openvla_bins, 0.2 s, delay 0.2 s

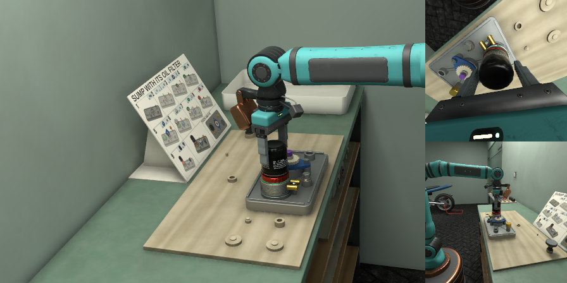R 153 28 1444, 9 91 41, -61 38 -70, 76. Camera 788, -10 -91 -41

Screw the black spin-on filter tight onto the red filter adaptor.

128 128 128 121 57 96 176
